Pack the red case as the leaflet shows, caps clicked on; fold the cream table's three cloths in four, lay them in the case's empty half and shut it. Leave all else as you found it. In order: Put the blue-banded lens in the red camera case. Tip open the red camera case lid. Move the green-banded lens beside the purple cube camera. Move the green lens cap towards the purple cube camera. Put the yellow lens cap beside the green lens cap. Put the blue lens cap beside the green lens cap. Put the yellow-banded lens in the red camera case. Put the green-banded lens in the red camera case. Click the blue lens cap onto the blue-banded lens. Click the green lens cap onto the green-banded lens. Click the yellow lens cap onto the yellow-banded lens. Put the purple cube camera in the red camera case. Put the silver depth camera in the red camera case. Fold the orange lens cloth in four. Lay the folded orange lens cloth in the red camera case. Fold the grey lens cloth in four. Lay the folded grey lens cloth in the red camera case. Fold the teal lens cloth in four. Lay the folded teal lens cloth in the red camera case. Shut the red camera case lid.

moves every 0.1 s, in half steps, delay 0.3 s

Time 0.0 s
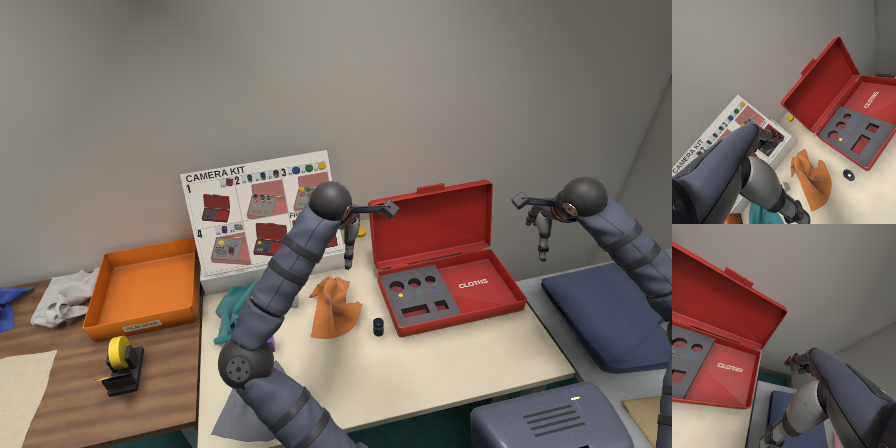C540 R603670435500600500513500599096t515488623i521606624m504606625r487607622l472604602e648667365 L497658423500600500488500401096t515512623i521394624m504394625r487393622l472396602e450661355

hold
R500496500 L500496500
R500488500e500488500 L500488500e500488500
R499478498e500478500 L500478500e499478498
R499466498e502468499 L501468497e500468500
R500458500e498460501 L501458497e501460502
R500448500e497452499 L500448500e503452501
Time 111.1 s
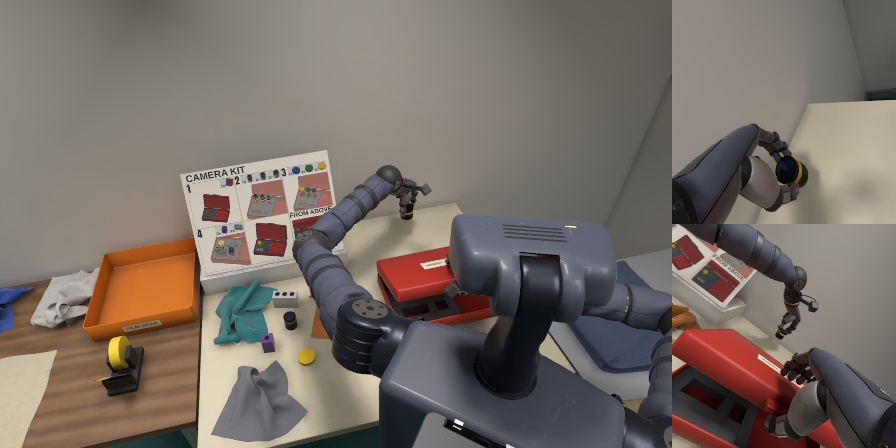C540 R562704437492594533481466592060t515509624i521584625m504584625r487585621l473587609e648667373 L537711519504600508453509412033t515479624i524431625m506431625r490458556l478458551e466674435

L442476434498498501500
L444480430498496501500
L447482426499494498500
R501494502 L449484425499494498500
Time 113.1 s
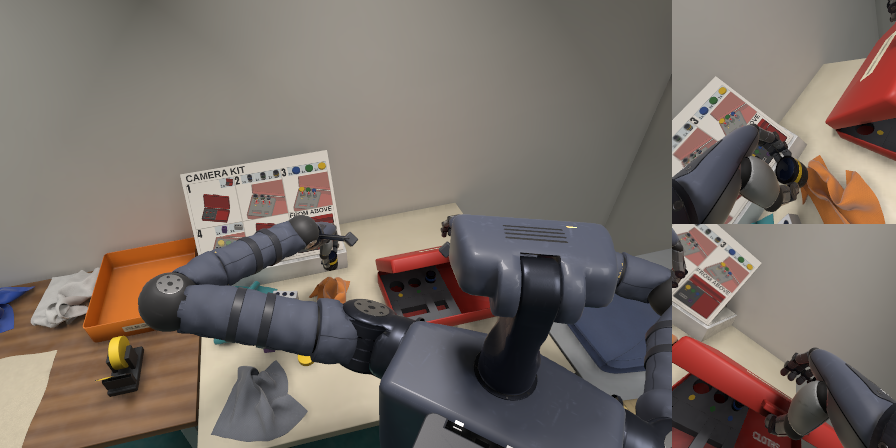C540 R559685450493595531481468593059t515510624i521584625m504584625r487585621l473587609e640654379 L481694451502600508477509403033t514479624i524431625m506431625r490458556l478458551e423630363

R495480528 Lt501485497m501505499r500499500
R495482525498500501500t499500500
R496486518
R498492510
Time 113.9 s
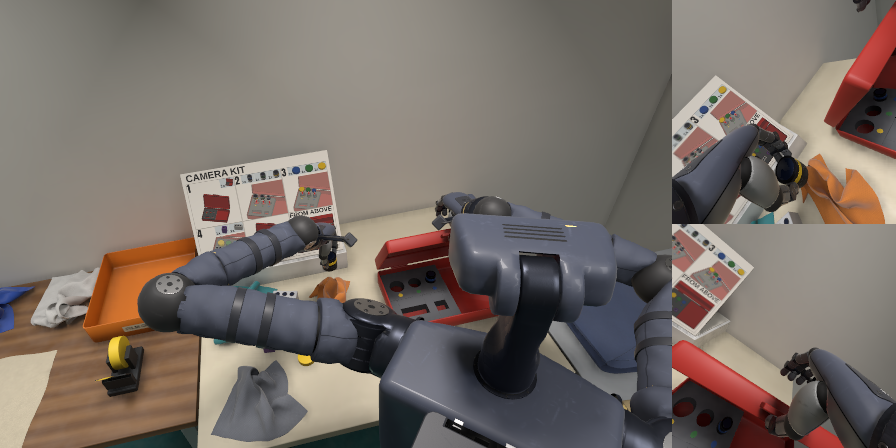C540 R557678460493595530480469593060t515509624i521584625m504584625r487585621l473587609e635650381 L481694451501600508477508403033t514479624i524431625m507430625r490457556l478458551e423630364

hold
R504500500 L503498501 B500500501
B500500503
L504500503 B500500504
R504500498500502500500 L504500503 B500500505
R506500499 L506500503500502500500e497510506 B500500507
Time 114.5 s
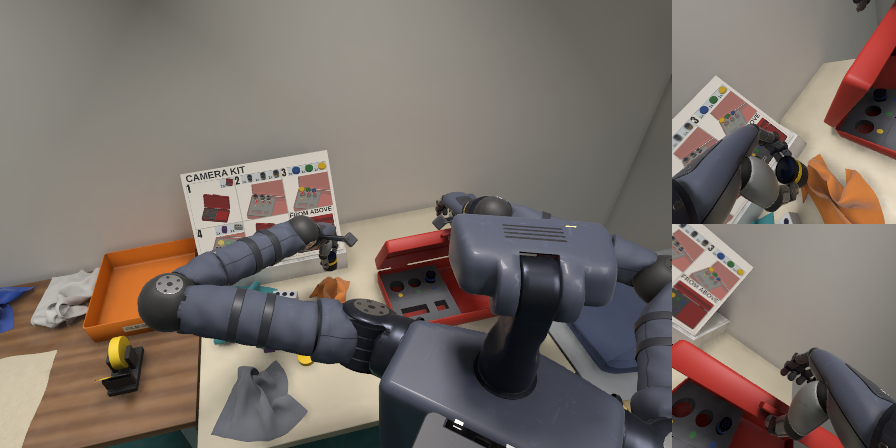C540 R557679460493595530480469593060t515509624i521584625m504584625r487585621l473587609e635650381 L481694451501600508477508403033t514479624i524431625m507430625r490457556l478458551e423630364

R509500500500502500500 L508498502 B500500508
R511498499500502500500t501501500 L511498503500504500500 B500500509
R514498497500504500500 L514500506 B500500510
R517500498 L515500508500504500500 B500500512
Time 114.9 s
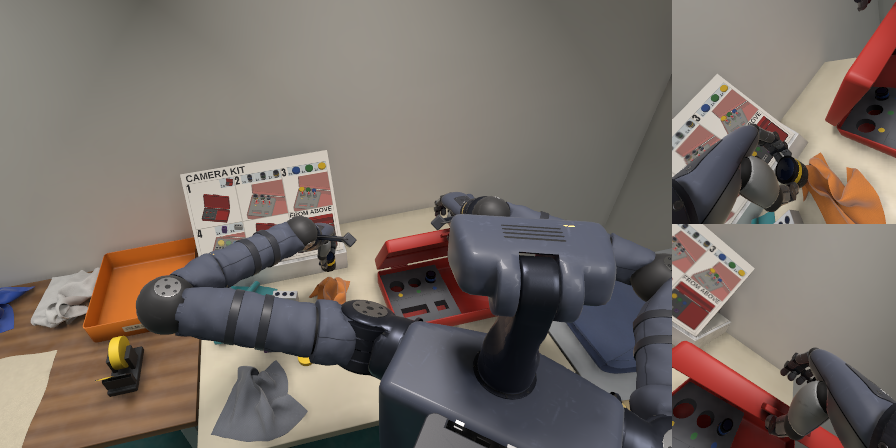C540 R556679460493595530480469593060t514509624i521584625m504584625r487585621l473587609e635650382 L480694451501600508478508403033t514479624i524431625m507430625r490457556l478458551e422631363

R520500499500504500500 L518500508500504500500 B500500513
R521500498500504500500 L521498509500504500500t503485497 B500500514
R523500497500506500500 L524498510500504500500 B500500514
R526500497500506500500 L525500512502506499500 B500500515
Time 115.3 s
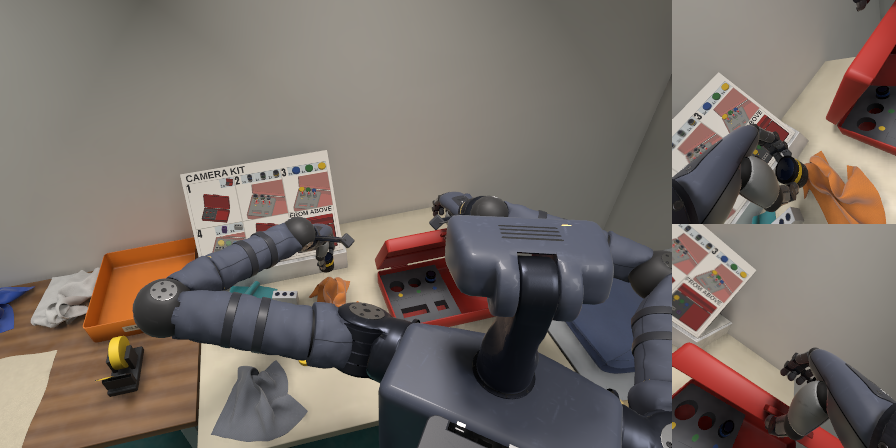C540 R555679460492595530479469593060t515509624i521584625m504584625r487585621l473587609e635650385 L479694450501600508479508403033t514479624i524431625m507430625r490457556l478458551e420633363

R530500497500506500500 L527500513502506499500 B500500517
R530500497499506498500 L527498513500506500500 B500500518
R530500497499506498500 L530498513500506500500 B500500518
R532498496500506500500 L531500515500508500500 B500500519
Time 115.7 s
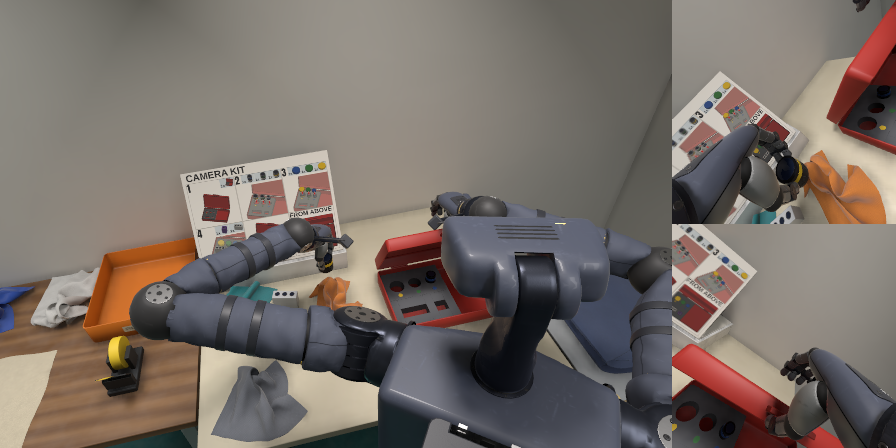C540 R554679460492595530478469593060t515509624i521584625m504584625r487585621l473587609e636650387 L478694450501600509480509402033t515479624i524431625m507430625r490457556l478458551e418635363

R537500496500508500500 L534500516500508500500 B500500520
R538500495500508500500 L535500515500508500500 B500500521
R538500495500508500500e527510488 L536498517500508500500 B500500522
R539498497500508500500t501500500 L536500517500508500500e501528545 B500500523
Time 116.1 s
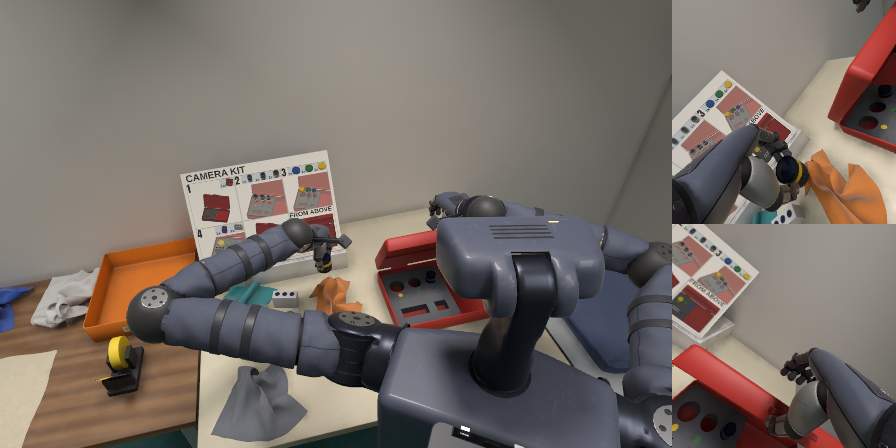C540 R553679460492595530478469592060t515509624i521584625m504584625r487585621l473587609e636650390 L477694449501600508480508402033t515479624i524431625m507430625r490457556l478458551e415639364

R541500496500508500500 L540500519500508500500 B500500523
R543500495500510500500 L542500518500508500500 B500500523
R546498496500510500500 L543498520500510500500 B500500523
R546498496500510500500 L543498520500510500500 B500500524
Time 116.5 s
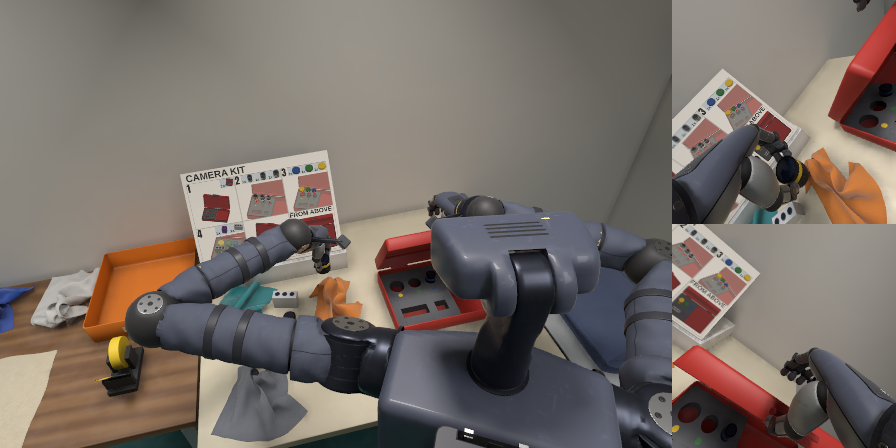C540 R552679460492595530477469592060t515509624i521584625m504584625r487585621l473587609e637651393 L477694449501600508481508402033t515479624i524431625m507430625r490457556l478458551e413642365

R546500496500510500500t500501500 L543500520500510500500 B500500525
R546500496500510500500 L543500520502510499500 B500500525
R547500495499510498500 L544500522502510499500 B500500525
R549500494499510498500 L545498521500508500500 B500500525
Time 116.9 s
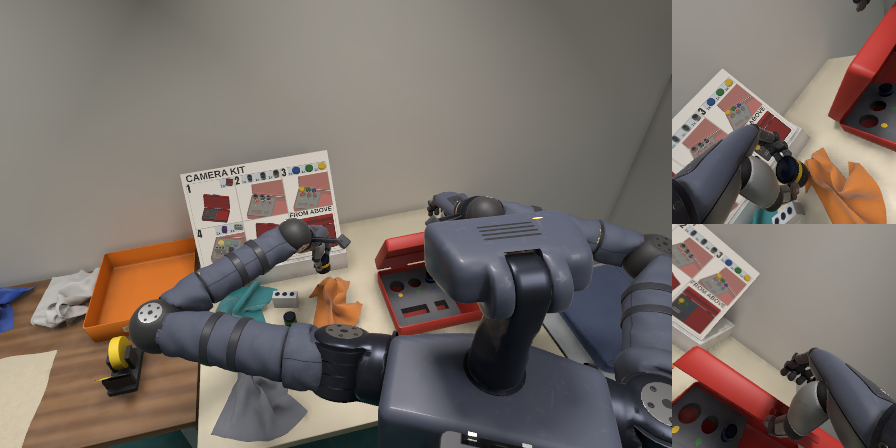C540 R552678460492595530477469592060t516509624i521584625m504584625r487585621l473587609e638652398 L476694449501600508481508402033t515479624i524431625m507430625r490457556l478458551e410652367

R549500494500508500500 L547498520500510500500 B500500525
R550500496500510500500t499502500 L547498520500510500500 B500500525
R550498496500510500500 L546498523500510500500 B500500525
R547498495500510500500 L546500523501510502500 B500500525
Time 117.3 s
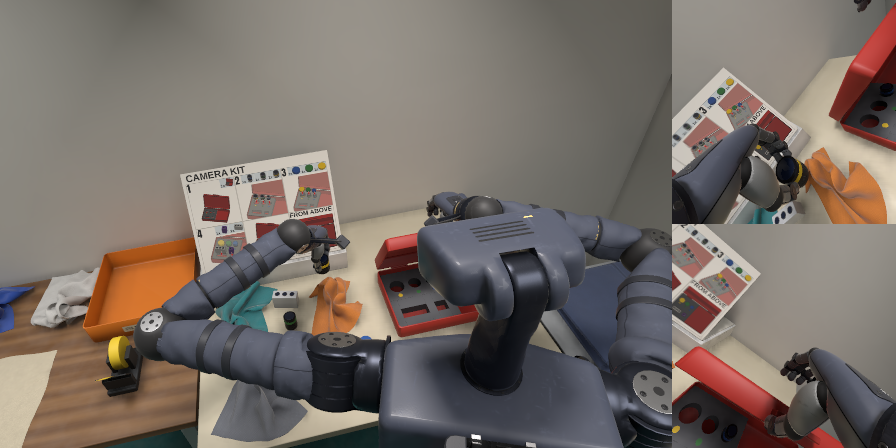C540 R552679460492595530477469592060t516509624i521584625m504584625r487585621l473587609e639651401 L476694449502600508481508402033t515479624i524431625m507430625r490457556l478458551e410659369

R547500495500510500500 L545500521501510502500 B500500525
R547500495500510500500 L545500521500510500500 B500500525
R550500496497510499500 L545498521502510499500 B500500524
R549500494499510498500 L545500521500510500500 B500500523
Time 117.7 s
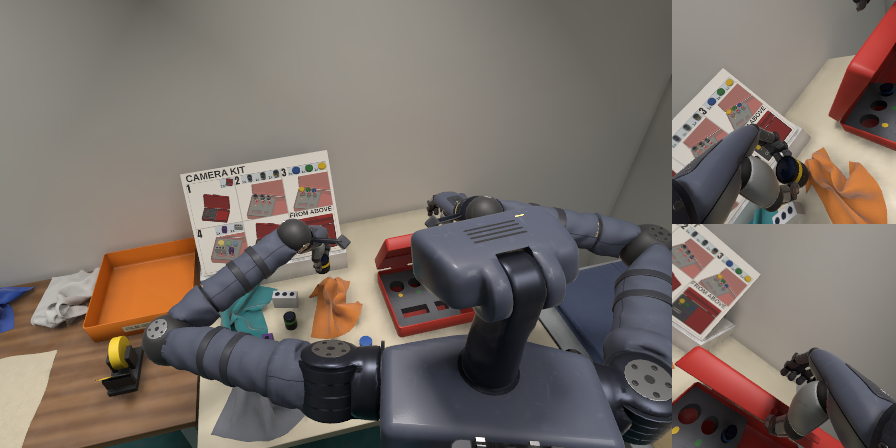C540 R552678460492595530477468592059t515509624i521584625m504584625r487585621l473587609e640652405 L476694449501600508481508402033t515479624i524431625m507430625r490457556l478458551e410666370

R547500495500510500500 L545500521500510500500 B500500523
R546500496500510500500 L543498520500510500500 B500500523
R546500496500510500500 L542498518500508500500 B500500522
R543500495500508500500 L542500518500508500500 B500500521
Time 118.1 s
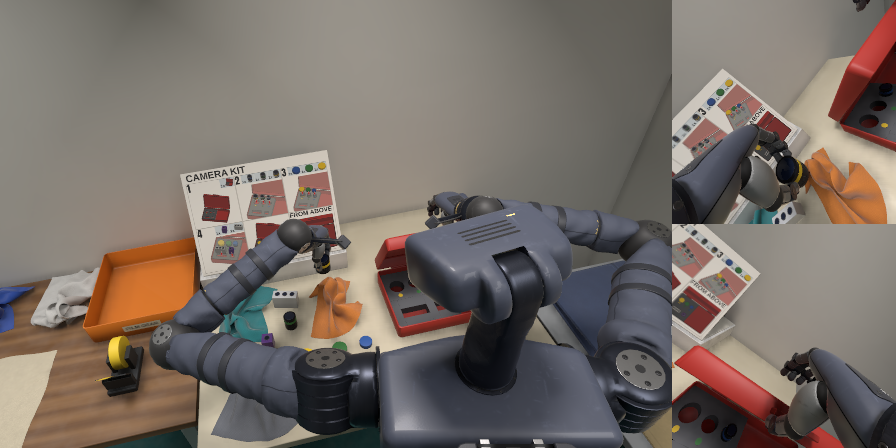C540 R552678460492595530477469592059t515510624i521584625m504584625r487585621l473587609e641652408 L477694449501600508480508402033t515479624i524431625m507430625r490457556l478458551e412671371

R544500497500508500500 L540500519502508499500 B500500521
R543500495499508498500 L540498519502510499500 B500500520
R541500496499508498500t501500500 L539498518500510500500 B500500519
R538498495500508500500 L536500517500508500500 B500500518
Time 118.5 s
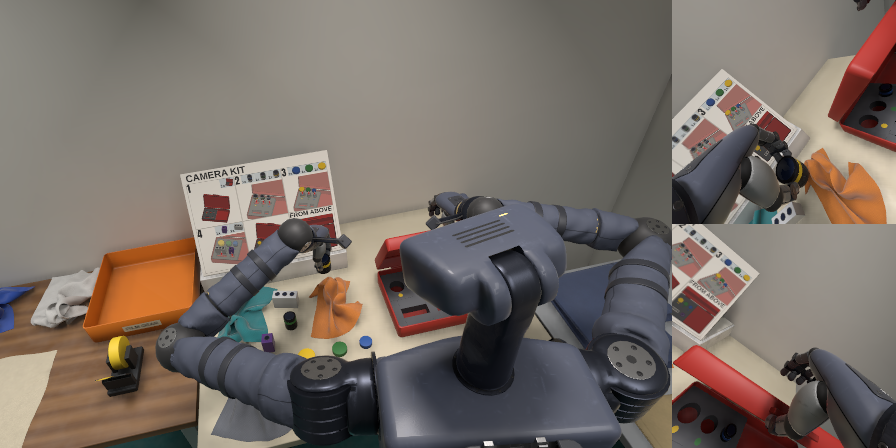C540 R552679460492595530477469592059t515510624i521584625m504584625r487585621l473587609e642652409 L477694449501600508480508402033t515479624i524431625m507430625r490457556l478458551e413673372

R537500496500508500500 L534500516500506500500 B500500518
R537500496500508500500 L534498516500506500500 B500500517
R535500497500508500500t499500500 L533498514500508500500 B500500515
R532498496500508500500 L533500514500508500500 B500500514
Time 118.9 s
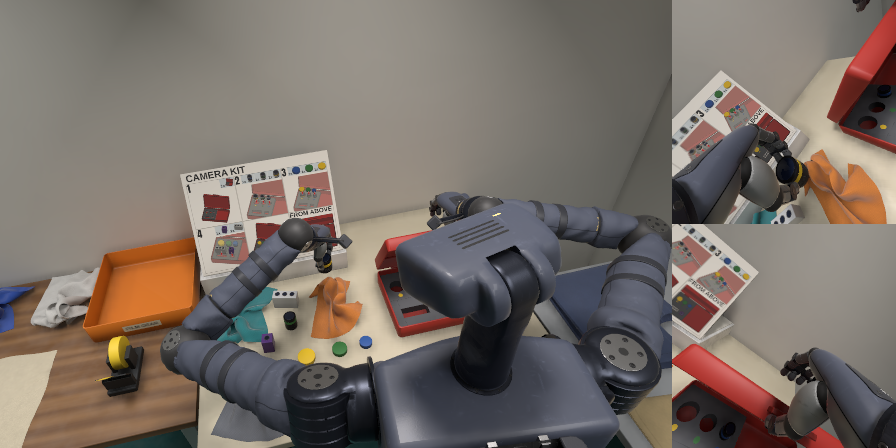C540 R553679460492595530478469592060t516509624i521584625m504584625r487585621l473587609e643652412 L478694450501600508480508402033t515479624i524431625m507430625r490457556l478458551e415676372

R530500497500506500500 L530500513500506500500 B500500513
R529500498500506500500 L526498511502506499500 B500500512
R526500497 L524498510502506499500 B500500511
R523498497500504500500 L522500511500504500500 B500500510
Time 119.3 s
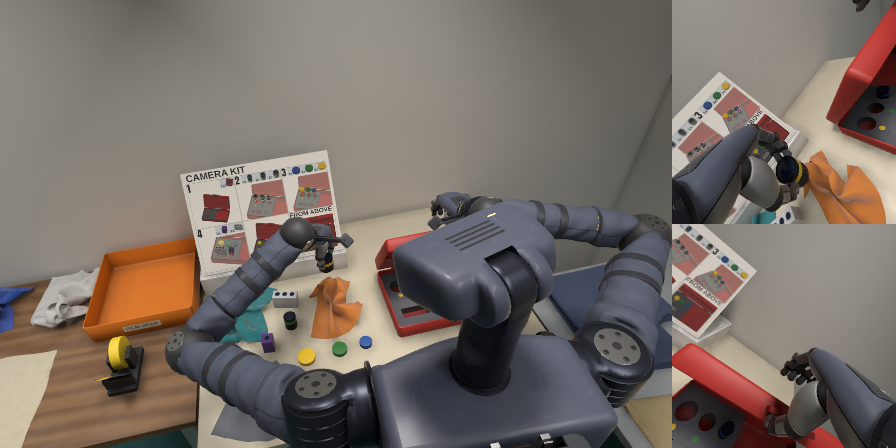C540 R554679460493595530479469593060t515509624i521584625m504584625r487585621l473587609e643653413 L479694450501600508479508403033t515479624i524431625m507430625r490457556l478458551e417677372

R520500496500504500500 L521500509500504500500 B500500509
R521500498500504500500 L518500508500504500500 B500500507
R517500498499504498500 L515500508500504500500 B500500506
R515500499499504498500 L514498506 B500500504
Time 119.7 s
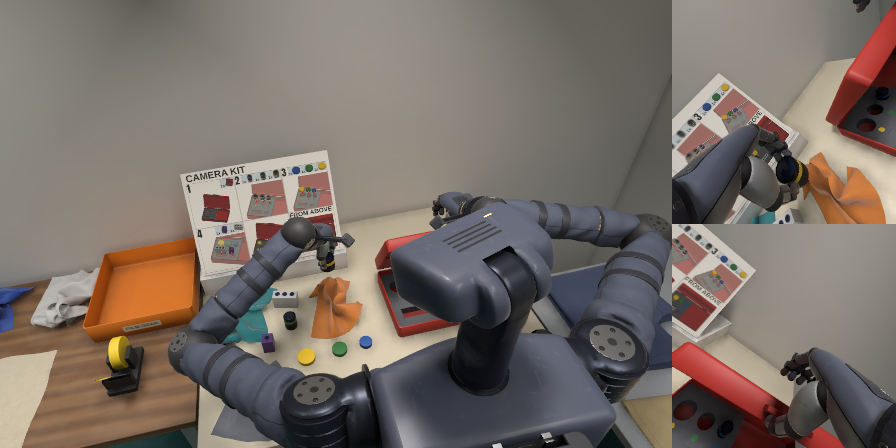C540 R555678460492595531479468593060t515509624i521584625m504584625r487585621l473587609e644653413 L480694450502600508478508403033t515479624i524431625m507430625r490457556l478458551e418677372

R512500498t499501500 L512498505500502500500 B500500504
R511498499500502500500 L509498504
R506498499 L506500503500502500500
R506500499 L505500502
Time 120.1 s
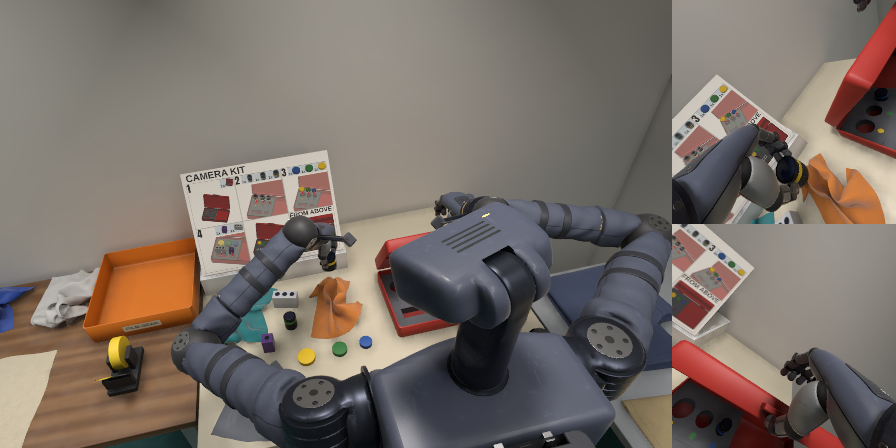C540 R557679460493595530480469593060t515509624i521584625m504584625r487585621l473587609e645653413 L481694451502600508478508403033t515479624i524431625m507430625r490457556l478458551e419677373

R506500499500502500500 L505500502
Rt500501500
hold
hold
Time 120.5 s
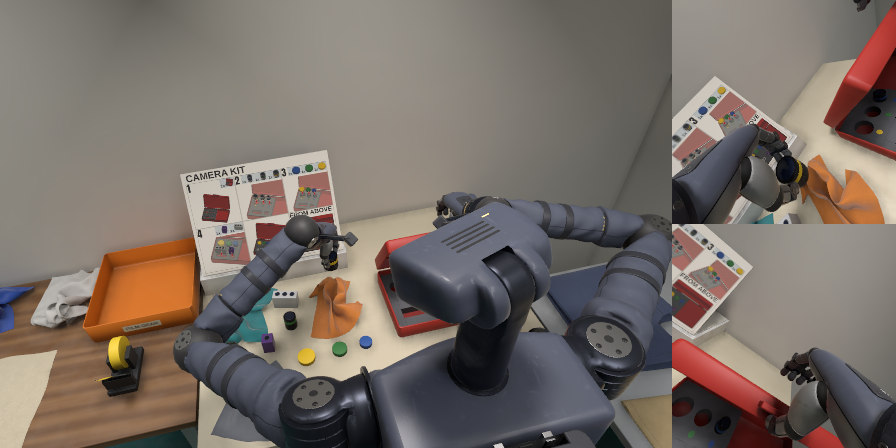C540 R558679460494595530481469593060t515509624i521584625m504584625r487585621l473587609e646653412 L482694451502600508477508403033t515479624i524431625m507430625r490457556l478458551e420678374

R498500501500498500500r500497500l500496500
R495500503t501508500i500496500m500498500r500494500l500494500
R496498502500498500500t501519498i500490499m500495499
Rt503532494i500484498m500491498
Rt503531492i500485498m500492498l500499500
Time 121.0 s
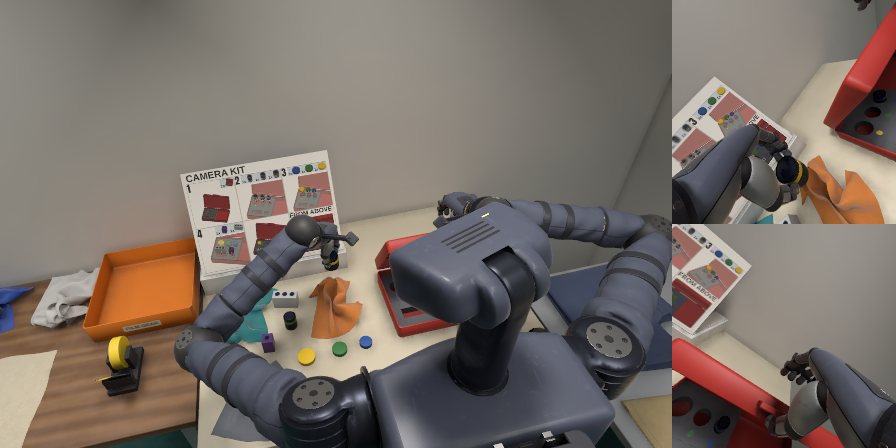C540 R558678460494595530481469593060t515509624i521584625m504584625r487584621l473586609e646653412 L482694452502600508477508403033t515479624i524431625m507430625r490457556l478458551e420678374

Rt500491501i500502501m500498501r500498500l500498500
Rt498479505i500508502
Rt498476504i500509501
Rt499491501i500507501
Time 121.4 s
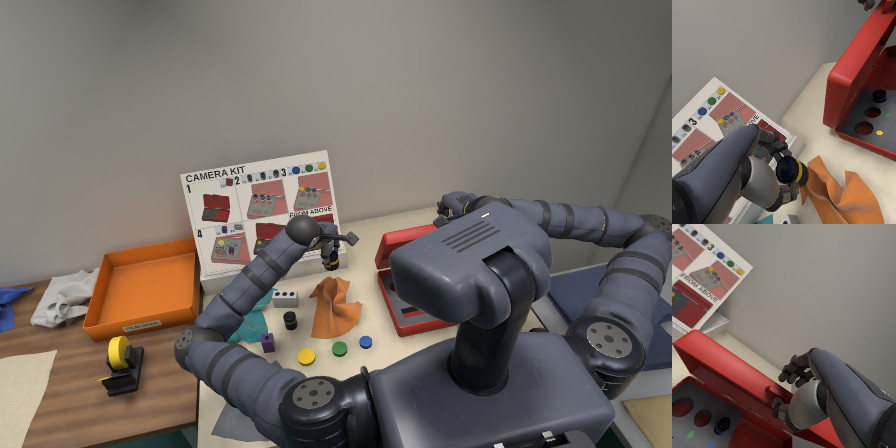C540 R557678460493595530480469593019t517538620i521569624m504575623r487579621l473581609e646653412 L482694452502600508477508403033t515479624i524431625m507430625r490457556l478458551e420678374

Rt500499500m500499500
Ri500502500
Rt500504500i500495500m500497500r500497500l500497500
Rt501510498i500495499r500495500l500495500
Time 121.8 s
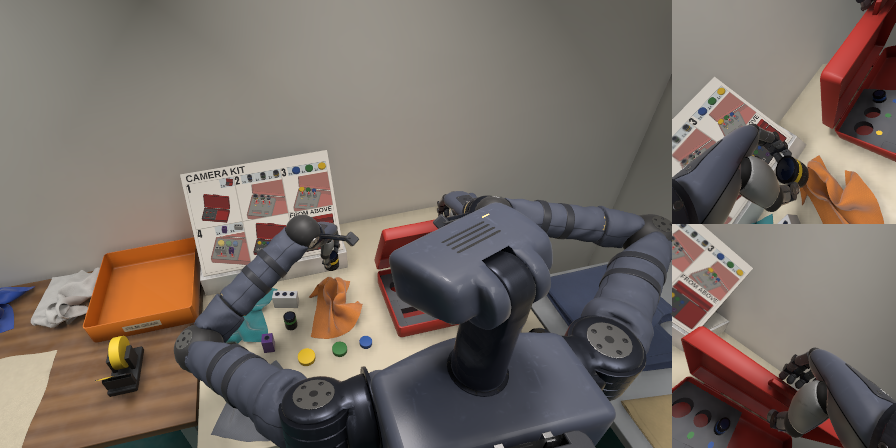C540 R557678460493595531480469593047t515515625i521577625m504577625r487577622l473579609e646653412 L482694451502600508477508403033t515479624i524431625m507430625r490457556l478458551e420678374

R500498500t502522495i500489498m500495498
Rt503531491i500486497m500493498
Rt501519495i500492498m500496498
Rt500510498i500493499m500494500r500496500l500496500
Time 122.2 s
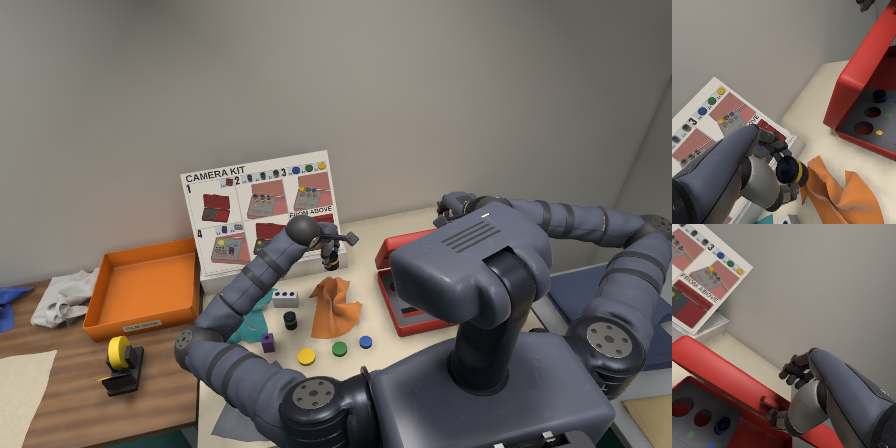C540 R557678460493595530480469593039t515521624i521575625m504575625r487574622l473576609e646653412 L482694452502600508477508403033t515479624i524431625m507430625r490457556l478458551e420678374

Rt499489504i500503501m500502501
R499498498t500498502i500498501m500499501r500496500l500496500 Li499507499
R500498500t501510497i500494499m500498500
Rt502524490i499486496m500492498r500498500l500498500
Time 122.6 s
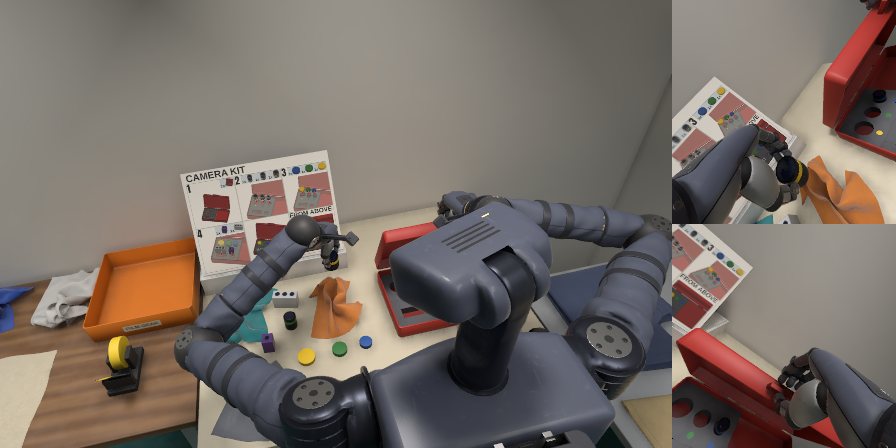C540 R557678460493595531480469593016t516537621i521567624m504570624r487570622l472573609e646653412 L482694452502600508477508403033t515479624i524431625m507430625r490457556l478458551e420678374

Rt502520492i499488497r500497500l500497500
Rt501515494r500496500l500496500
Rt501511496i500491498m500494499
Rt503520492i500485496m500492498
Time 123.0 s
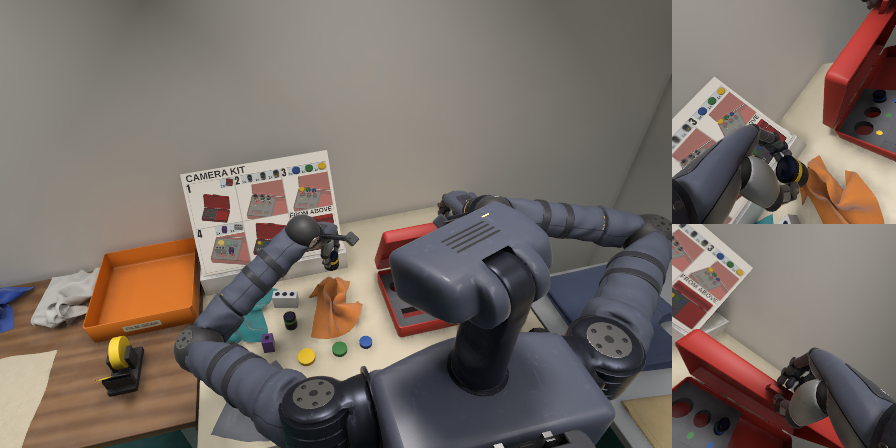C540 R557678460493595531480469593015t516537622i521566624m504569624r487567621l472569609e646653413 L482694452502600508477508403034t515479624i524430626m507430625r490457556l478458551e420678374

R502500499t503521491
Rt503524488i500484494m501491497
Rt503525488i499483494
Rt503527487i499481493m500488496r500498500l500498500
Ri499480493m500488496
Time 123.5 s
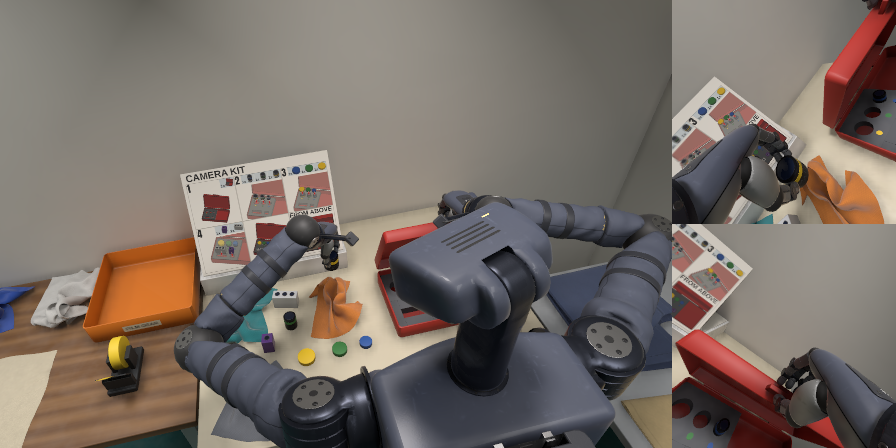C540 R557678460493595531480468593014t516538622i521566625m504569625r487564621l472566609e646653412 L482694452502600508477508403034t515479624i524430626m507430625r490457556l478458551e420678374

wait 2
R503496496497500499500
R502492495495500498500
R500488500495500498500
R499486507493500499500
R499486507t503526488l500499500
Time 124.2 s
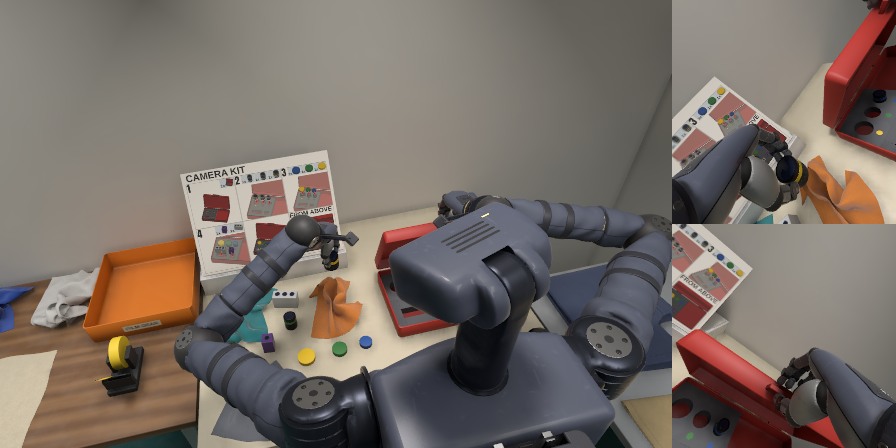C540 R557678460493595531480469593014t516538622i521566625m504569625r487562621l472564609e646653412 L482694452502600508477508403034t515479624i524430626m507430625r490457556l478458551e420678374

R498488505
Rt503525488i499481493
Rt503524489i499482494
Rt503523490m500489496
